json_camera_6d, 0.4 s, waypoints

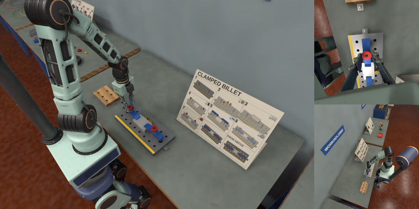R -149 8 1066, 7 69 72, 61 -61 52, 32. Base. Camera 869, -7 -68 -73
{"arm": {"position": [-0.149, 0.008, 1.066], "rotation": [-0.792, -0.399, 0.462, 0.606, -0.606, 0.515], "gripper": 0.032}, "base": [0.000, 0.000, 0.000]}

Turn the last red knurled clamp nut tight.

{"arm": {"position": [-0.149, 0.008, 1.066], "rotation": [-0.403, -0.644, 0.650, 0.912, -0.343, 0.225], "gripper": 0.000}, "base": [0.000, 0.000, 0.000]}
